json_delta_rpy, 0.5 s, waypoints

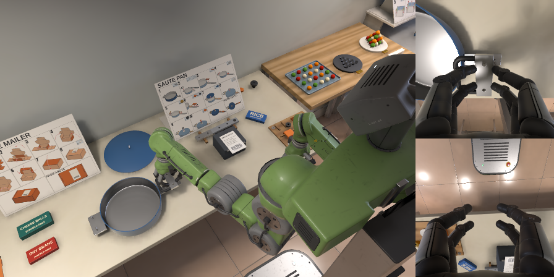R 329 -117 958, 0 0 -100, 0 100 0, 43, tips 18 -30 146, 18 30 147, -18 30 147, -18 -30 147. L 545 338 932, 1 0 -100, 0 -100 0, 25, tips 18 19 146, 18 -22 146, -18 -22 146, -18 20 146. Base. Camera -171 516 2041, 57 -29 -77, -49 -87 -3

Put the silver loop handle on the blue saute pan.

{"right": {"position": {"x": -0.3, "y": 0.7, "z": 0.2}, "rotation": {"roll": -0.1, "pitch": -0.1, "yaw": 0.0}, "grip": 0.35, "thumb": {"thumb_x": 0.0, "thumb_y": 0.2, "thumb_z": 0.2}, "index": {"index_x": 0.0, "index_y": -0.1, "index_z": 0.0}, "middle": {"middle_x": 0.0, "middle_y": -0.1, "middle_z": 0.0}, "ring": {"ring_x": 0.0, "ring_y": 0.1, "ring_z": 0.0}}, "left": {"position": {"x": -0.9, "y": 1.3, "z": 0.7}, "rotation": {"roll": -0.1, "pitch": 0.0, "yaw": 0.0}, "grip": 0.08, "thumb": {"thumb_x": 0.0, "thumb_y": -27.3, "thumb_z": -13.3}, "index": {"index_x": 0.0, "index_y": 38.7, "index_z": -20.3}, "middle": {"middle_x": 0.0, "middle_y": 37.7, "middle_z": -20.3}, "ring": {"ring_x": 0.0, "ring_y": -37.1, "ring_z": -20.3}}, "base": {"forward": 4.2, "left": 119.3, "turn_left": -0.1}}
